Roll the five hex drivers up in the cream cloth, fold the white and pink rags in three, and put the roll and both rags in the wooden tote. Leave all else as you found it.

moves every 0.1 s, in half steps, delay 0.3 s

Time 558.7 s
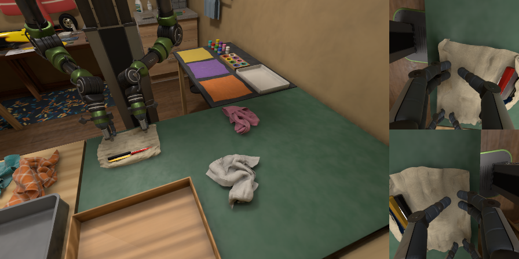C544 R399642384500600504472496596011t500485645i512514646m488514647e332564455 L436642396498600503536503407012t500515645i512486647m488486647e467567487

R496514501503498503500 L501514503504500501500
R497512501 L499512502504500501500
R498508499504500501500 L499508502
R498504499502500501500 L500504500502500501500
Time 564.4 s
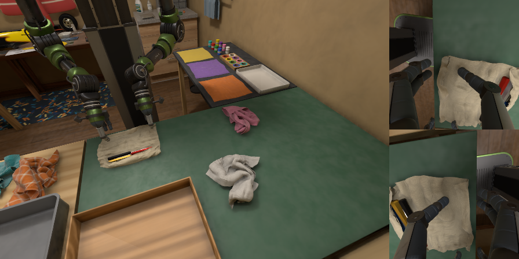C544 R395640384500600501471499596052t500482647i512551647m488551647e330562458 L442640401500600501535501406049t500515645i512449647m488450646e469565495

R500504500i500488500m500488500 L499504502i500512500m500512500
Rt500501499i500488500m500488500 L499502504i500512500m500512500
R499504502i500488500m500488500 L499504504i500512500m500512500
Ri500488500m500488500 Li500512500m500512500
R499504502i500488500m500488500 L499504504i500512500m500512500
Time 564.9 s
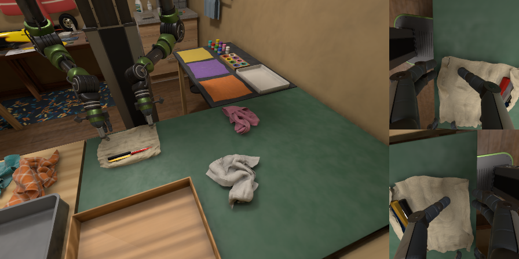C544 R395640384500600501471499596038t500484646i512539647m488540647e330562458 L442640402500600501535501406037t500515645i512461647m488461646e469565494

Ri500488500m500488500 Li500512500m500512500
R500504500 L499504504t500499500i500505500m500505500
R500504500t500507497i500496498m500496498 L499504504t500493497i500504498m500504498
R500506500t500500501i500497500m500497500 L499508502t500500501i500504500m500503500
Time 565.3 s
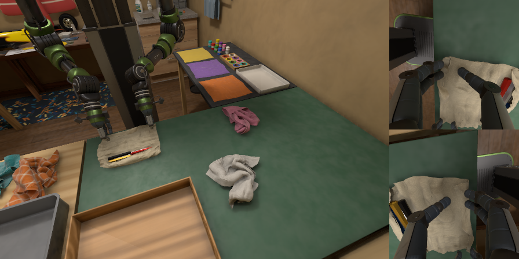C544 R395641384500600501471499596023t500485645i512526647m488526647e330562458 L442641402500600501535501406023t500515645i512475647m488475647e469565495

R499510502t500504499i500495499m500495499 L499510502t500497499i500504499m500504499
R499512502t500510496i500490497m500490497 L499512502t500491496i500509498m500509498
R499514502t500499500i500499500m500499500 L499514502t500502500i500502500m500502500
R500514500t500494502i500501501m500500501 L499514502t500499500i500501500m500501500
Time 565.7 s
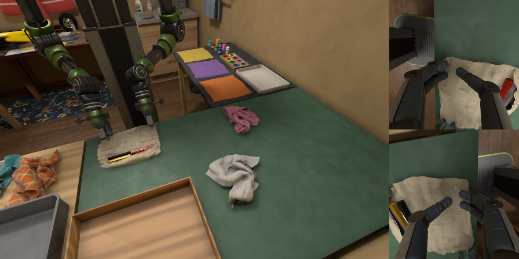C544 R395642384500600501471499596012t500488644i512517646m488518646e331562458 L442642402500600501535501406013t500512644i512482646m488482646e470565495

R500512500i500503502 L499512502t500507503i500498502m500498502
R500510500m500501501 L499508502i500499501
L501506503
hold
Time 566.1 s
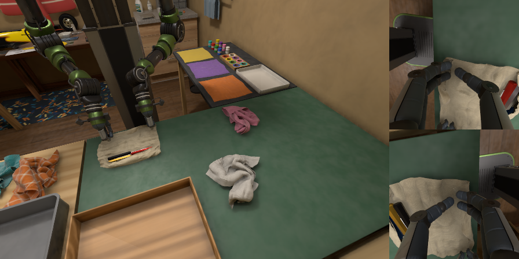C544 R395644384500600501471499596007t500489644i512513646m488513646e331562458 L442644403500600501535501406007t500511644i512487646m488487645e469565494

L502502501
Lt500502500
hold
hold
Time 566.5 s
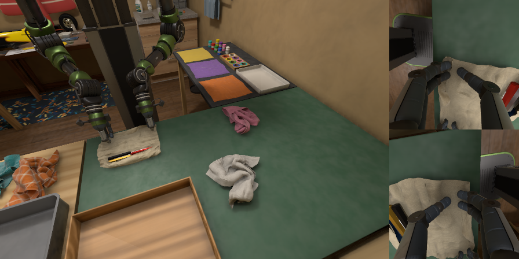C544 R395645384500600501471499596011t500486645i512514646m488514646e331562458 L442645403500600501535501406011t500514645i512486646m488486646e469565494

hold
Rt500498501i500500501 Li500493500m500493500
Li500488501m500488501
Li500487501m500488501
Li500487501m500487501
Rm500501501 L499502502i500486500m500487500
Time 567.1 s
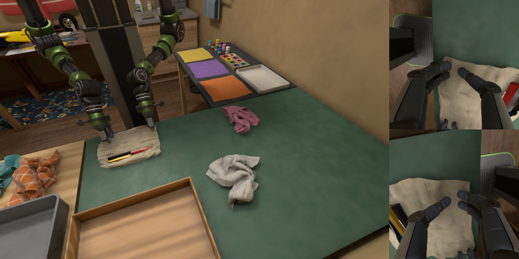C544 R395645384500600501471499596011t500486645i512514646m488514646e331562458 L442645403500600501535501406014t500515645i512484646m488484646e469565494

Li500487500m500486500
Li500490500
Rt500498500
hold
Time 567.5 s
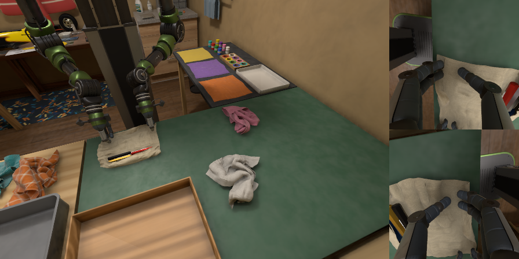C544 R395645384500600501471499596011t500485646i512514647m488514647e331562458 L442645403500600501535501406028t500516645i512471646m488471647e469565494

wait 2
Ri500511500m500511500
Ri500513501m500513501
Ri500514502m500514502
Ri500516502m500516502
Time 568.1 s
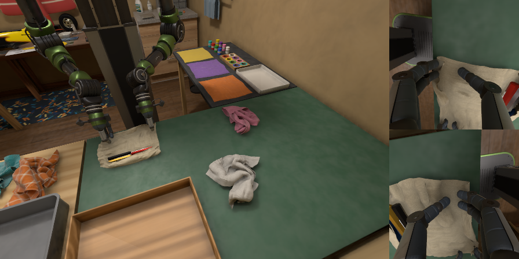C544 R395645384500600501471499596013t500484645i512514647m488514647e331562458 L442645403500600501535501406035t500516645i512464647m488464646e469565494

Ri500516501m500516501
Ri500515501m500515501
Ri500515500m500515500
Ri500515499m500515499
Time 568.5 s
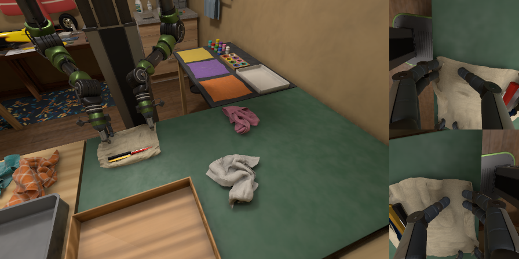C544 R395645384500600501471499596024t500484645i512524647m488525647e331563457 L442645403500600501535501406035t500515645i512463646m488464646e469565494

Ri500513499
hold
hold
hold
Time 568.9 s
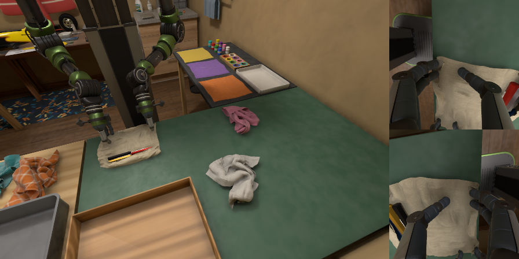C544 R395645384500600501471499596039t500484645i512539647m488540647e331563457 L442645403500600501535501406035t500515645i512463646m488464646e469565494

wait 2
Lt500517501
hold
Lt500518500
Lt500514500
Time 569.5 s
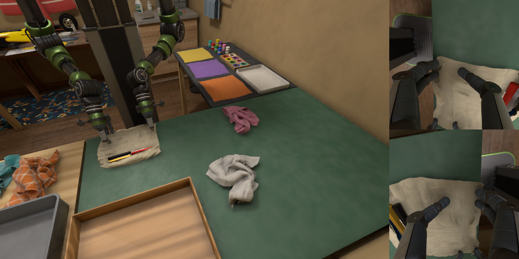C544 R395645384500600501471499596046t500483645i512547646m488547646e331563458 L442645403500600501535501406035t500515645i512463646m488464646e469565494

hold
hold
hold
hold
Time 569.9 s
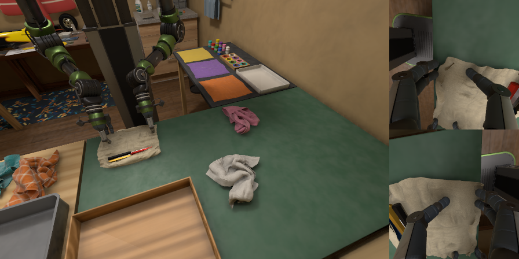C544 R395645384500600501471500596047t500483645i512547646m488547646e331563458 L442645403500600501535501406053t500533645i512463647m488463647e469565494

hold
Rt500483500
hold
Rt500482501
Rt500485500
hold
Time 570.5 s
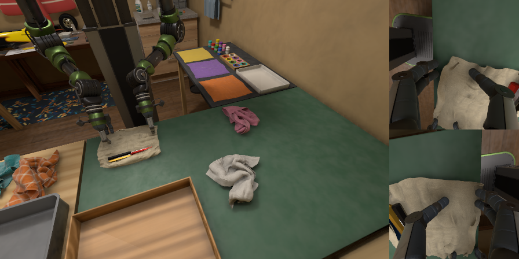C544 R395645384500600501471499596052t500478645i512547646m488547646e331562458 L442645403500600501535501406057t500537645i512463647m488463647e470565494

hold
hold
hold
hold
